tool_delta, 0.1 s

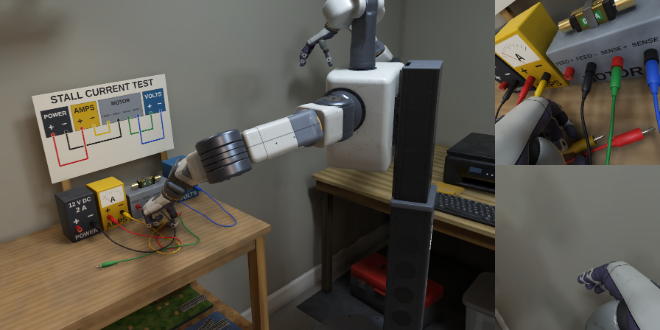R 261 243 1768, 0 100 0, -90 0 44, 96, tips 15 -12 123, 21 106 124, 4 106 125, -13 107 122, -28 104 102. L -291 616 1153, 2 100 10, 97 1 -24, 11, tips 17 -28 106, 17 -66 108, 6 -43 74, -10 -40 66, -22 -39 59. Base. Camera 614, -2 35 94, 100 6 0

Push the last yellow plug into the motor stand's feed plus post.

R500500500 L504499503498500509492t501495500i501506500m500500500r500500500l500500500 B500500500
